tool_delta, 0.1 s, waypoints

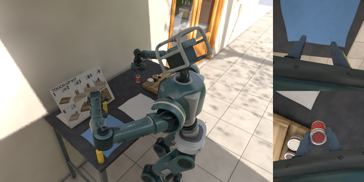R 4 872 1345, -1 100 0, -100 -1 2, 35. L -232 874 834, 0 100 1, 68 1 -73, 57. Base. Camera 1014, -1 60 80, 100 1 0

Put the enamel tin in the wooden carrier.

R465462500500500500490 L470539500500499500500 B500500500
